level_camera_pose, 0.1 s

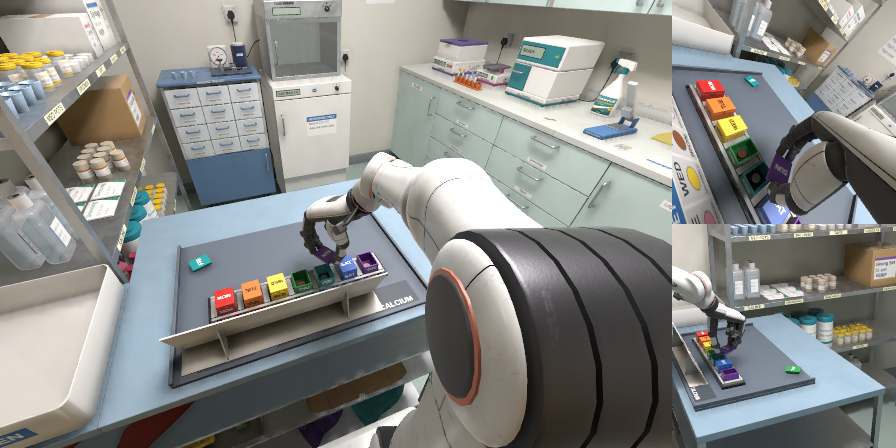R -25 536 538, -1 100 0, -75 -1 66, 47, tips 22 33 176, 34 102 178, 9 102 177, -14 60 80, -31 59 72. Base. Camera 632, 0 64 77, 100 0 0
R494634384499600500425499566047t500500500i500500500m500500500r500500500l500500500 B500500500

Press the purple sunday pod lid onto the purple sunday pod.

R503634386499600500437500577033t501511498i499495499m500495499l501500500
